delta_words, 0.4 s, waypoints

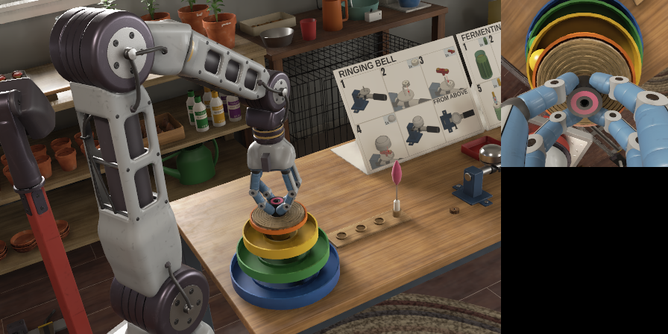R -24 652 1037, 0 100 -1, 97 0 -25, 10, tips 19 -13 146, 18 13 146, -18 9 145, -18 -9 146. Base. Camera 835, -6 48 88, 99 12 0

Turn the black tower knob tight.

R right 0 cw 3 close 10t499518491i500474487m500479489r500522488 B500500500
